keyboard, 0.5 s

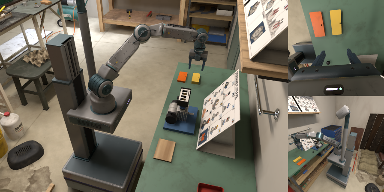R 339 828 1300, -1 100 0, 96 1 -28, 72. Base. Camera 987, 0 63 77, 100 0 0

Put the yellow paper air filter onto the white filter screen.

> d30 f74 w78
